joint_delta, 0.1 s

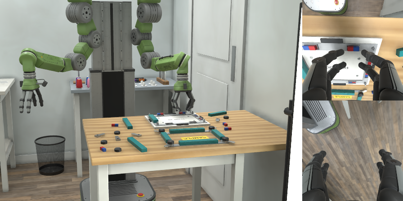R joints 50 -28 62 71 130 134 103, 306 -464 74, 0 0 -100, 92 -38 0, 126, tips 18 -74 147, 18 74 147, -18 74 147, -18 -74 147. L joints 19 -34 62 74 41 -116 -70, 416 302 50, 12 0 -99, 0 100 0, 41, tips 19 28 147, 18 -29 147, -18 -24 146, -18 24 146. Torso joints 760. Base. Camera 2313 -312 509, -95 22 -20, 23 97 0

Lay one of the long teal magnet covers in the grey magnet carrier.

R500497507495500499500500m500500500 L457501519500511466561508t500504500i500496500m500493500r500508501 T499 B500500500
